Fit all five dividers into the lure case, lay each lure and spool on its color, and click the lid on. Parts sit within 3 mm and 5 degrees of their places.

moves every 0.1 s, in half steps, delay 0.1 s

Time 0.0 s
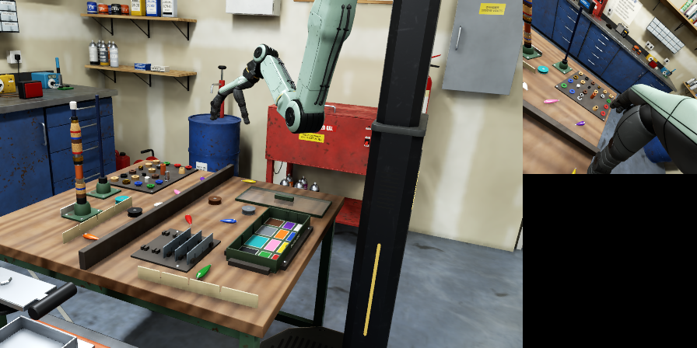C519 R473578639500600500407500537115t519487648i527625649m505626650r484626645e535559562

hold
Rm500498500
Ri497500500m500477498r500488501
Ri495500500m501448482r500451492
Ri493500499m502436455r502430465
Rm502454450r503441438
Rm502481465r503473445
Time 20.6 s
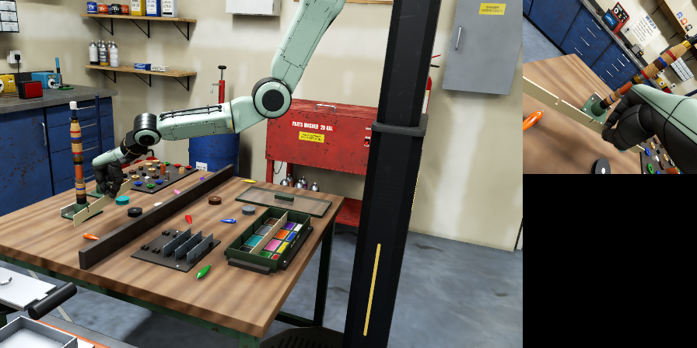C519 R393619542493598518407487533000t519547648i522563650m508554576r486552567e510543533

R541496506500462500500
R541496506498462501500
R539498507500462500500
R536502506500464500500
R536502506499464498500
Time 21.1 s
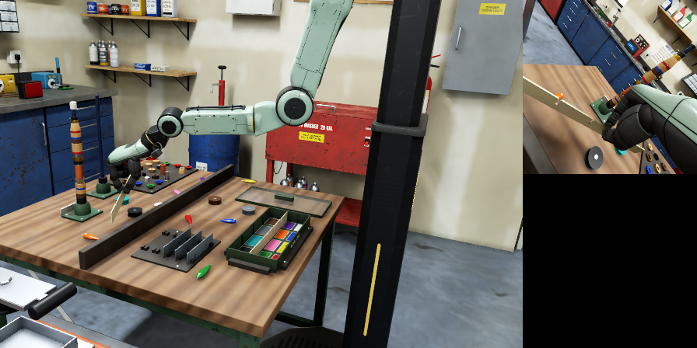C519 R404616543487598515401487499000t519547648i522563650m508554576r486552567e525547537

R536502506499462498500
R536500506500462500500
R538502505500464500500
R541500506500462500500
R544500506499456498500
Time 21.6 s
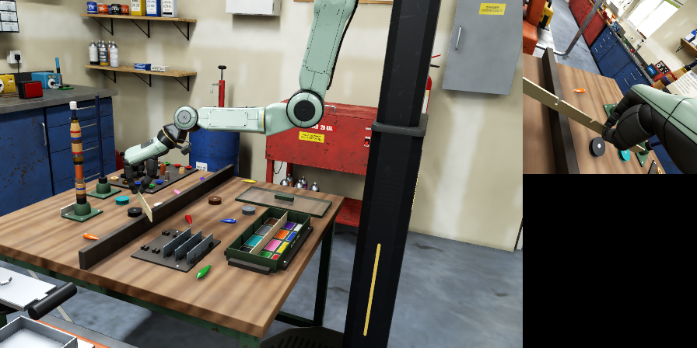C519 R414617544483598509407487465000t519547648i522563650m508554576r486552567e533549539

R546500507499454498500
R549500508500448500500
R556502508500442500500
R562502509499438498500
R563502508501436497500
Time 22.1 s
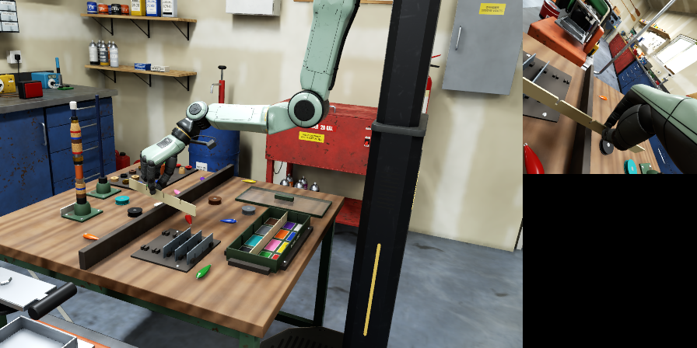C519 R427617546479598501433487427000t519547648i522563650m508554576r486552567e535549541

R563502508501436497500
R562502509501436497500
R557502510500440496500
R552500508500446496500
R544500506501456495500
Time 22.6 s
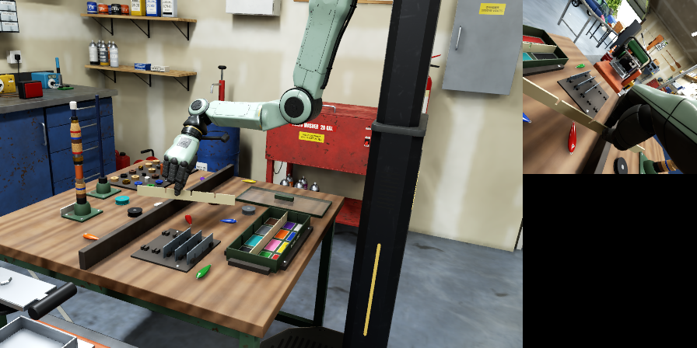C519 R444617547481598489485487402000t519547648i522563650m508554576r486552567e529548546

R535502507502464496500
R524502504501476497500
R510500501501490497500
R501500502
hold
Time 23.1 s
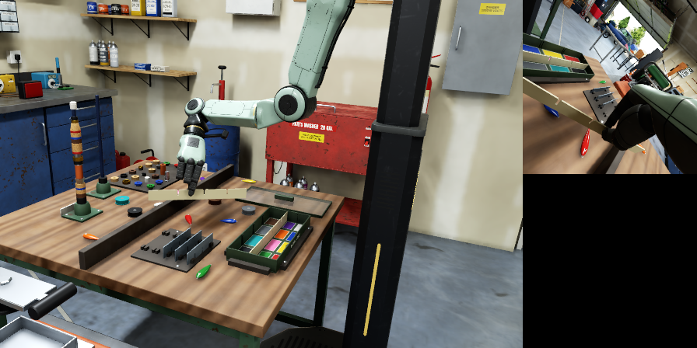C519 R452617548486598485512487402000t519547648i522563650m508554576r486552567e526547547

hold
B498500503
B494500510
B488500519
B481500528
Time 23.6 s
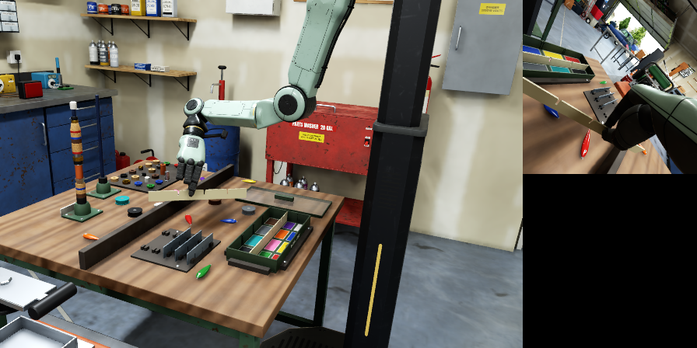C519 R452617547487598485513487402000t519547648i522563650m508554576r486552567e526547547

R502498496 B476499536
B471499544
B467499549
R502500499 B463498554
B460498559
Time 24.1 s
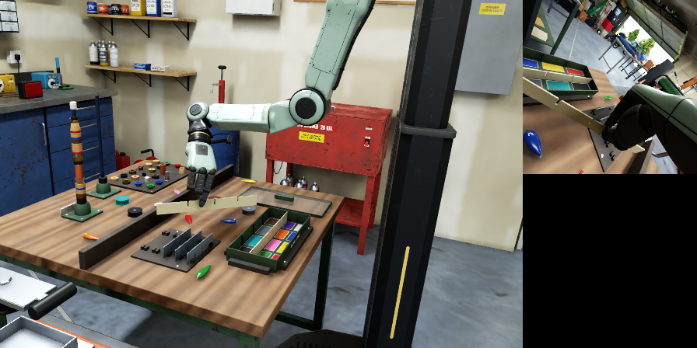C519 R466617523490598483529487405000t519547648i522563650m508554576r486552567e541547534

B458498562
B457497564
B456497566
B456497563
B457497562
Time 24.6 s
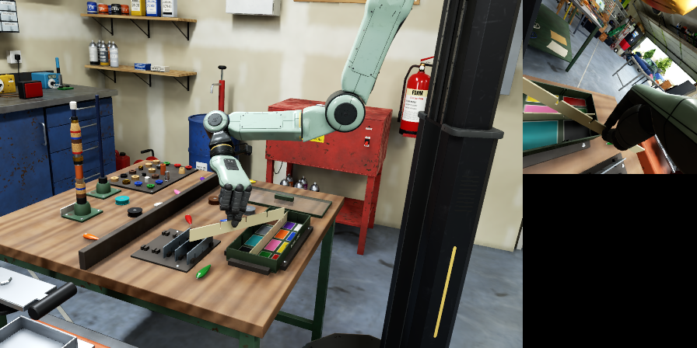C519 R491617496493598482549487414000t519547648i522563650m508554576r486552567e559547524

B460497560
B462498555
B465498549
B469498545
B474499539
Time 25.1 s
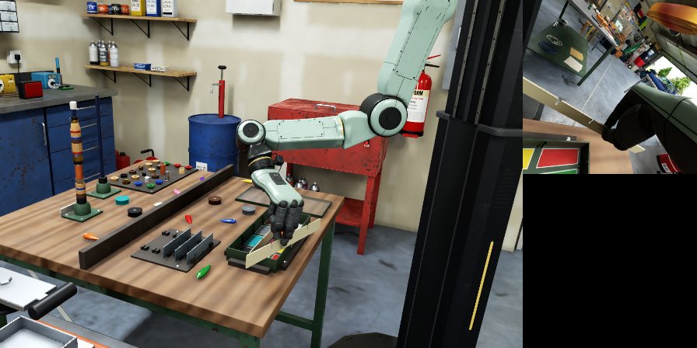C519 R524617473498598480569487428000t519547648i522563650m508554576r486552567e585547516

R498500501 B479499529
B485499522
B491499515
R496502500
B500499496
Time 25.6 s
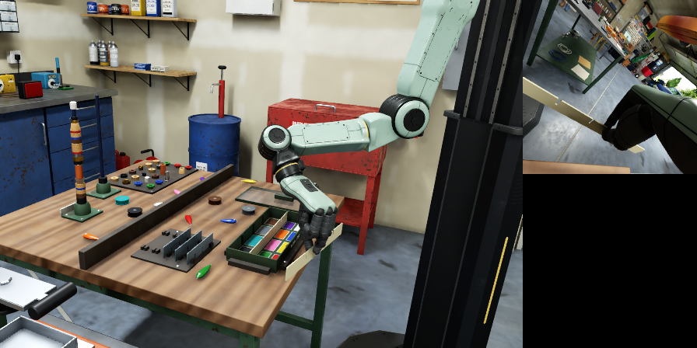C519 R537617468499598480575487435000t519547648i522563650m508554576r486552567e592547516

R498500501 B500499485
B500499474
R501498502 B500499464
B500499455
R498500501 B500499448
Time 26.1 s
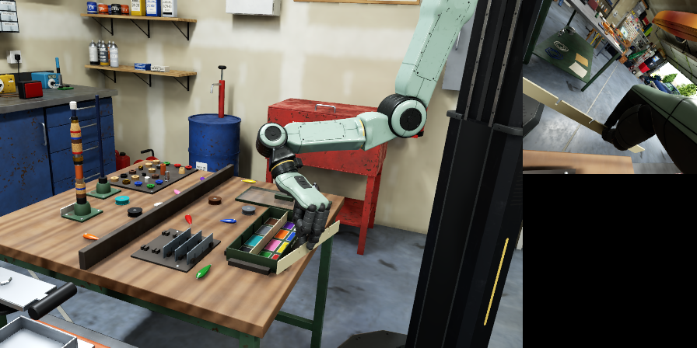C519 R533617475498598480570487429000t519547648i522563650m508554576r486552567e591547519

B500499443
B500499440
R501500502 B500499438
B500499439
B499499442
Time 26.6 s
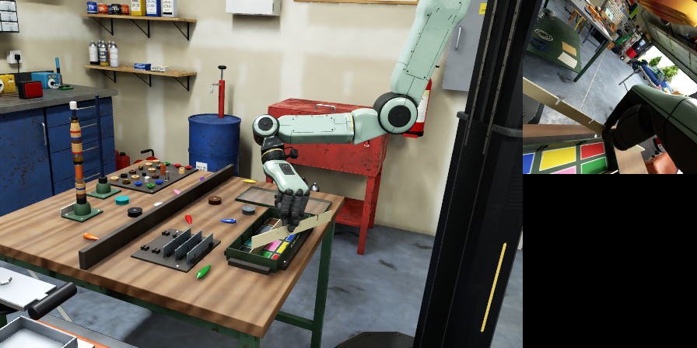C519 R523617498494598481553487416000t519547648i522563650m508554576r486552567e590547528

B499499446
B499499452
B500499461
B500499471
R499500498 B499499482
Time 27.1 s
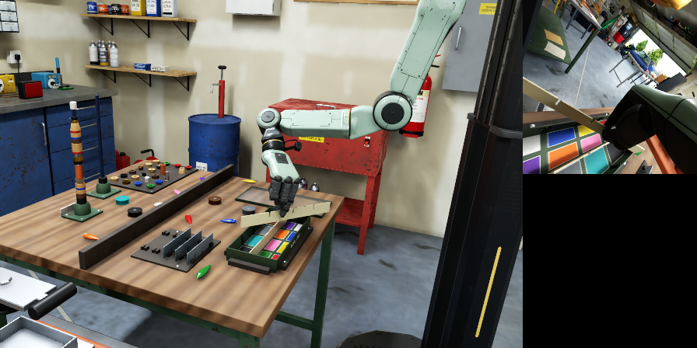C519 R519617520490598482535487407000t519547648i522563650m508554576r486552567e591547537

B499499492
R501498497
hold
hold
hold
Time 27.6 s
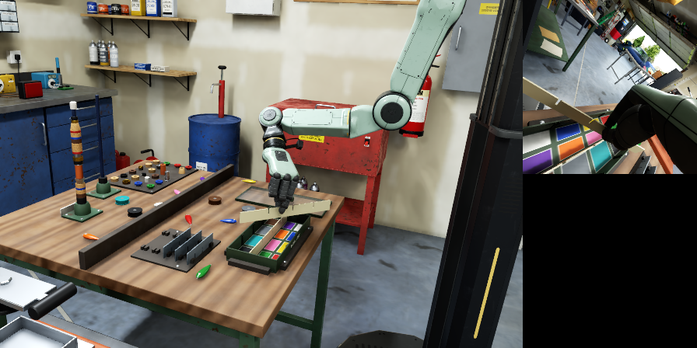C519 R519617524490598483532487406000t519547648i522563650m508554576r486552567e591547538

R486504492500490500500 B500500500
R472510484500478500500
R461514477499466498500
R460516473499456498500
R471512468500450500500
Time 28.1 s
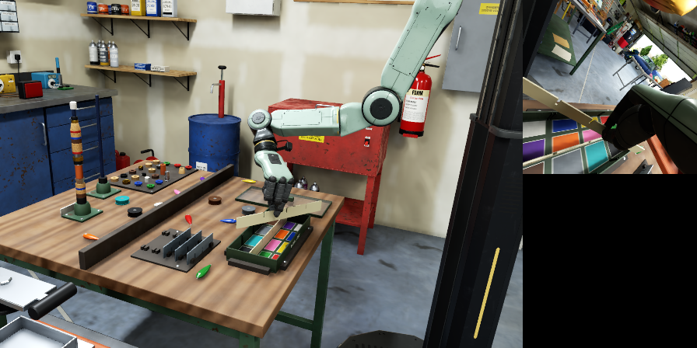C519 R514619521493598481546487412000t519547648i522563650m508554576r486552567e580543539

R494508466501446502500t503512496i502488496
R522500470501448502500
R542496477503454501500
R540504485502466499500
R525512492500480500500
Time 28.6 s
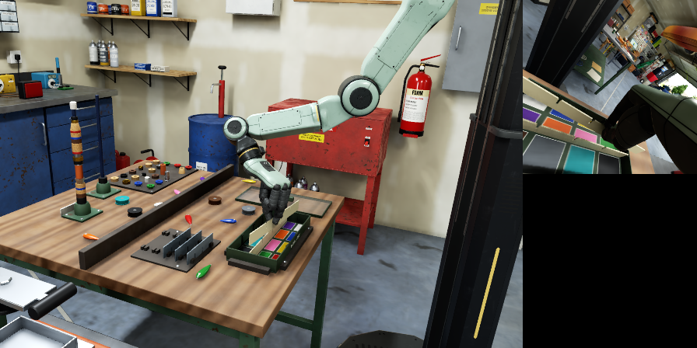C519 R516620513502598481582488444000t520547648i522563650m508554576r486552567e567538534

R510510497
R502504499
hold
hold
R503504501503502493500
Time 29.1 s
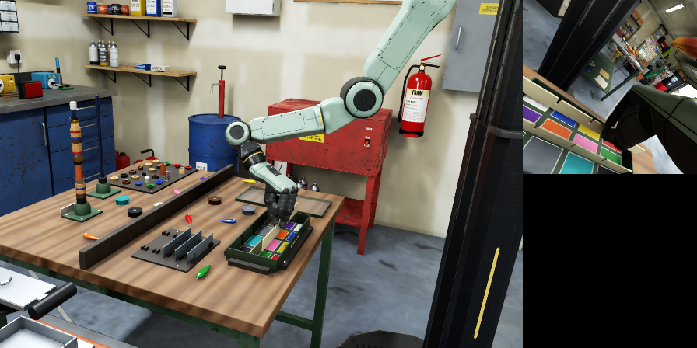C519 R519622511503598481586488451000t520547648i522563650m508554576r486552567e568538532

R503510501507502491500
R500512500506500494500
R497510499
R498506497
R500502496
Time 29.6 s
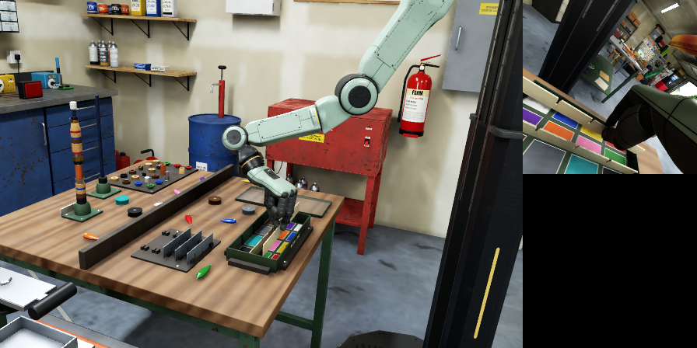C519 R519625512508598484585485450000t520547648i522563650m508554576r486552567e564536532

R500504496498500501500
R500506500
R499508503497502502500
R499510503
R501514502497500499500
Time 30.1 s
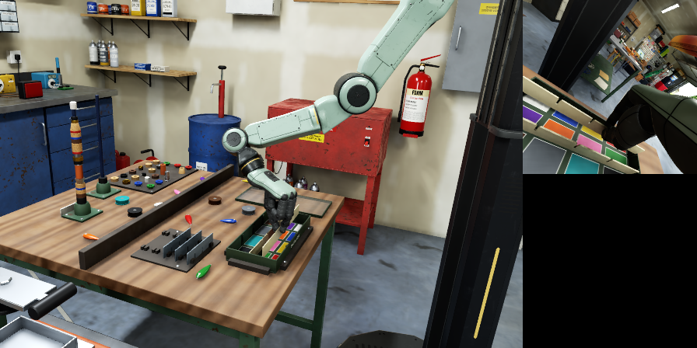C519 R519627511507598482585485450000t520547648i522563650m508554576r486552567e563536532

R501516502
R501518502
R500518500
R500516500
R500514500
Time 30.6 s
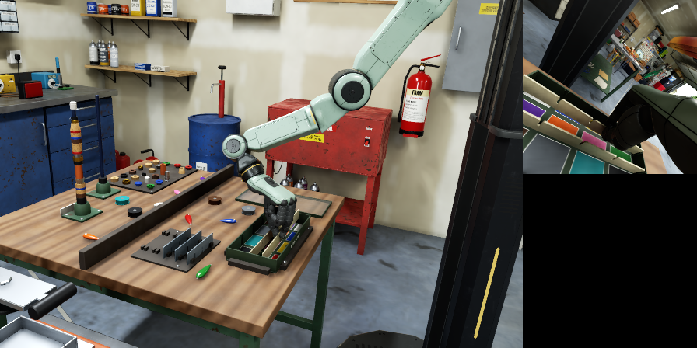C519 R519631511507598482585484450000t520547648i522563650m508554576r486552567e559533532

R500510500
R500508500
hold
hold
hold
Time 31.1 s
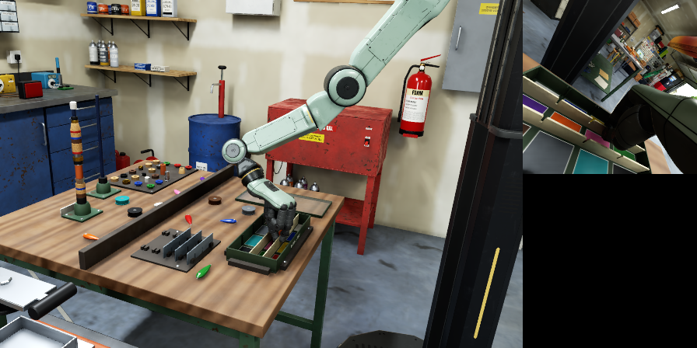C519 R519633511507598482585484450000t520547648i522563650m508554576r486552567e556531532

R502482499
R503464498500502500500
R516462492500506500500
R532468488500510500500
R542474484500512500500
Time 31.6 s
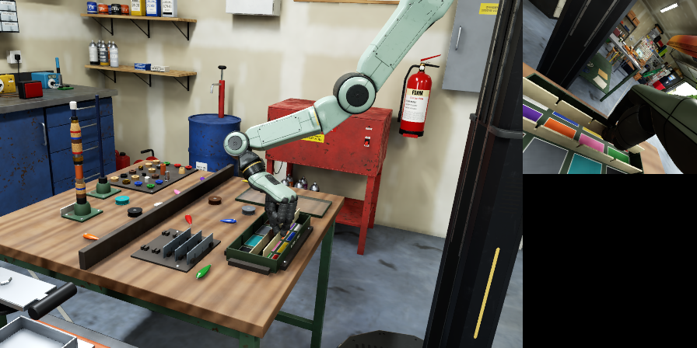C519 R521628511507598482584485448000t520547648i522563650m508554576r486552567e565537532

R546478484501512497500
R555478479501512497500
R571480474499516498500
R582482469500516500500
R596482466500512500500
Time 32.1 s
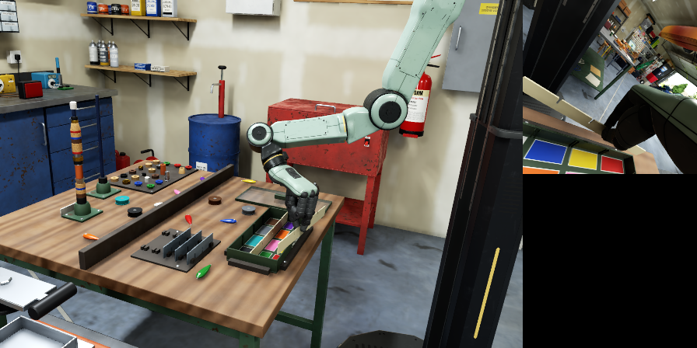C519 R534621505505598482577485438000t520547648i522563650m508554576r486552567e588546531

R606482462
R611488463499494498500
R608492466499484498500
R600494468497478499500
R588500472497476499500
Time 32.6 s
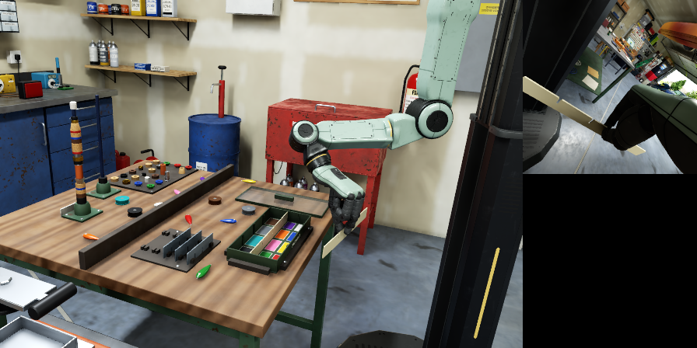C519 R562617496504598483577486438000t520547648i522563650m508554576r486552567e616549532

R561512482497482499500
R533518489497490499500
R514512496
R502504499499498498500
hold
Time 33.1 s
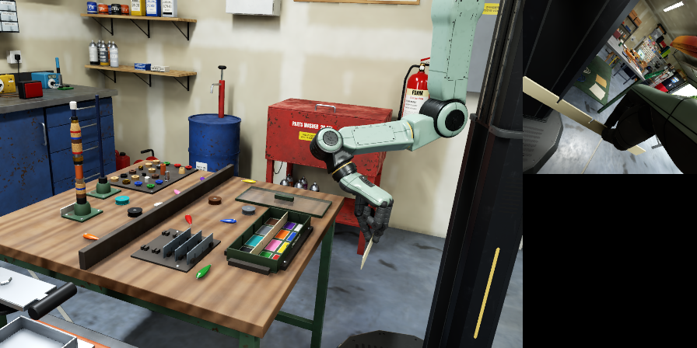C519 R577619491506598482585486449000t520547648i522563650m508554576r486552567e625549535

R500500500
hold
B500500506
B500500515
B500500525
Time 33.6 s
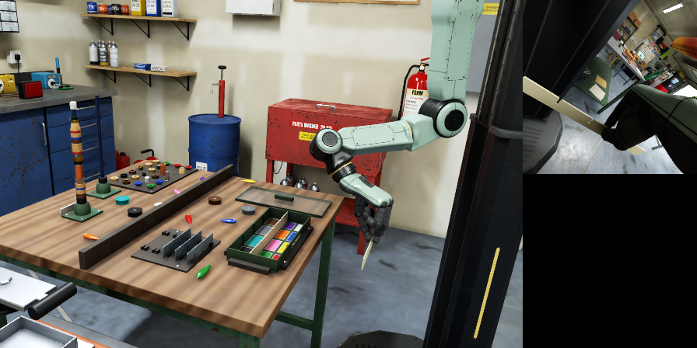C519 R577620491507598482585485450000t520547648i522563650m508554576r486552567e625549535

B500500534
B500500542
B500500549
R502500499 B500500555
B500500559
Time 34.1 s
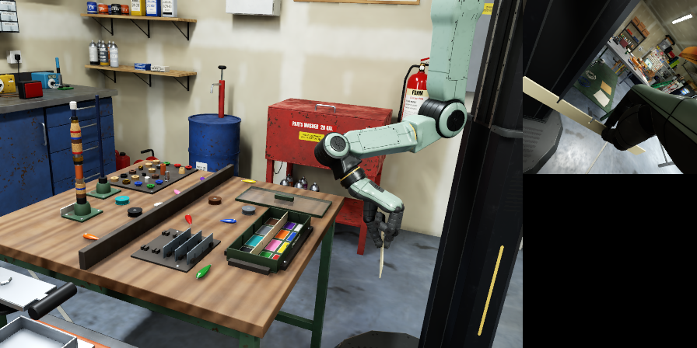C519 R583620483509598483591485462000t520547648i522563650m508554576r486552567e624549533

B500500562
B500500564
B501500564
B501500563
B500500560
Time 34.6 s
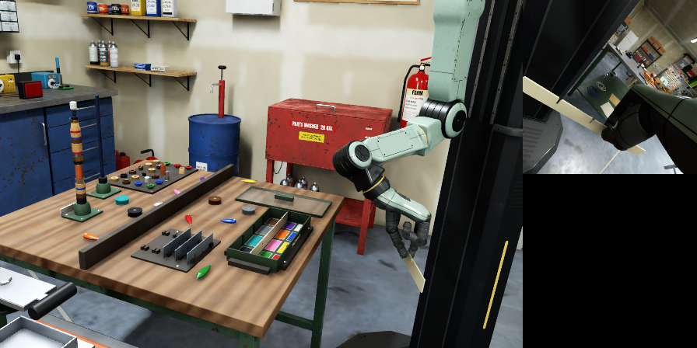C519 R596620472513598486598485487000t520547648i522563650m508554576r486552567e623549530

B500500555
B500500548
B500500541
B500500533
B500500524
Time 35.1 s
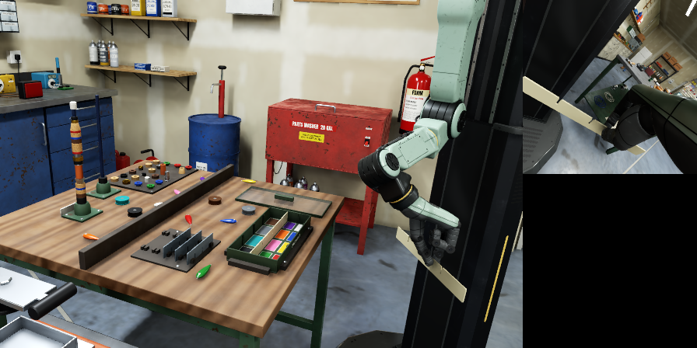C519 R607620466515598489599485505000t520547648i522563650m508554576r486552567e623549529

B500500515
R498500501 B502500506
B510500500
B522500499
B529500501
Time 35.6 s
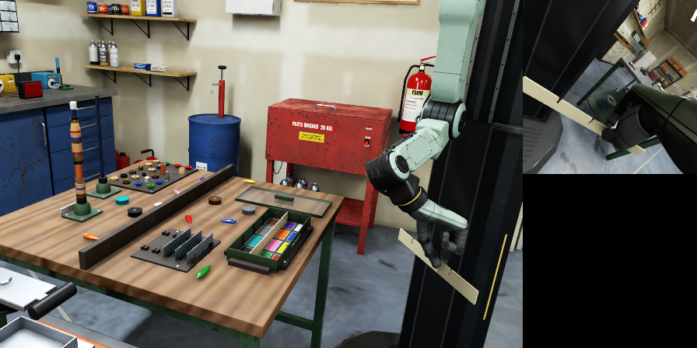C519 R609620464516598489598485510000t520547648i522563650m508554576r486552567e621549528

R492500495 B525500502
B513500502
R507498503500500500500 B503500499
B499500493
B499500486
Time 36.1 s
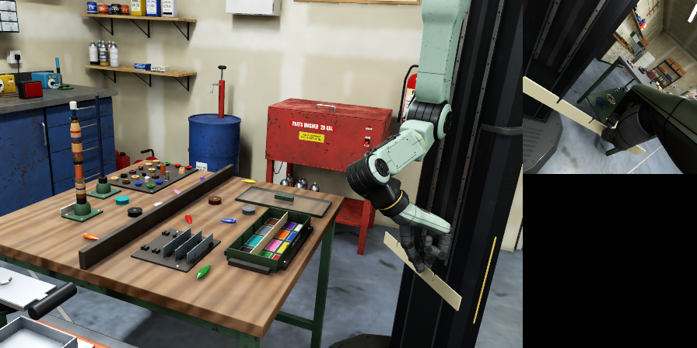C519 R599620459517598490598484510000t520547648i522563650m508554576r486552567e612549523

B499500480
B500500476
B500500472
B500500467
B500500463
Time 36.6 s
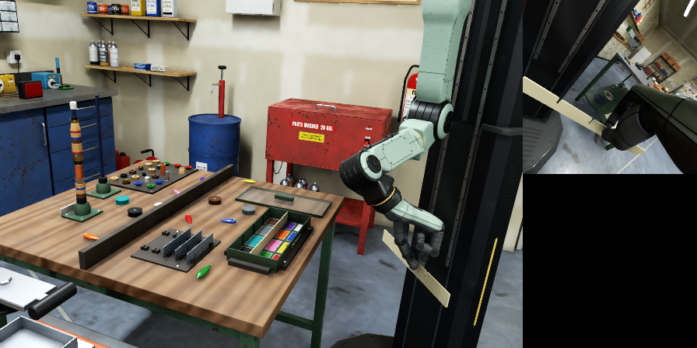C519 R595620461516598489599485502000t520547648i522563650m508554576r486552567e613549524

B500500459
B500500455
B500500450
R498500501 B500500447
B500500444
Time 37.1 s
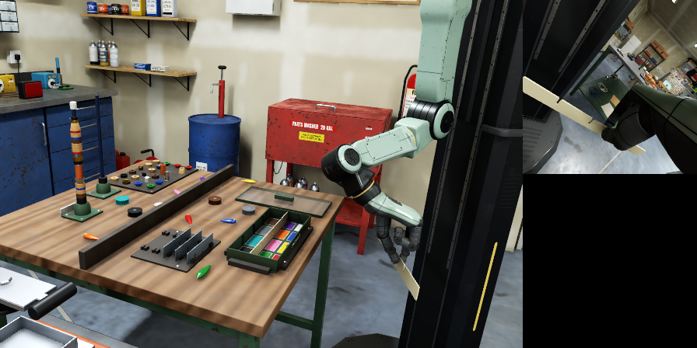C519 R585620467513598486598485486000t520547648i522563650m508554576r486552567e613549526

B500500441
B500500438
B500500435
B500500434
B500500432
